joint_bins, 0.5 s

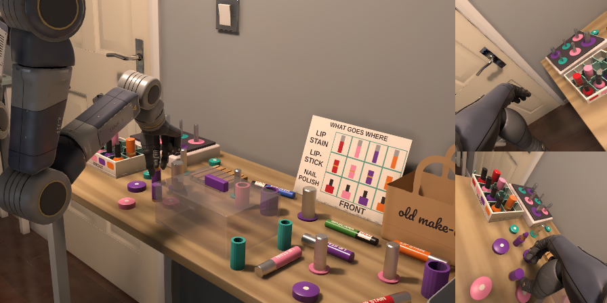R joints 3 -5 -17 115 9 -74 -17, 395 -79 84, 1 0 -100, 86 51 0, 33, tips 15 23 124, 24 71 126, 6 71 126, -10 40 66, -21 39 60. L joints 28 17 18 119 22 -107 -35, 382 378 192, 0 0 -100, -100 0 0, 96, tips 15 12 123, 21 -106 124, 4 -106 125, -13 -107 122, -28 -104 102. Torso joints 647. Base. Camera -341 -1016 539, 68 65 -33, 70 -72 2

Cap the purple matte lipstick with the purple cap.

129 117 131 110 130 156 117 84 128 130 128 128 126 128 128 126 128 128 128 128 128 128 128 128 128 128 128 128 128 128 255 128 128 128 128 128 128 128 128 128 128 128 128 128 128 128 128 128 128 128
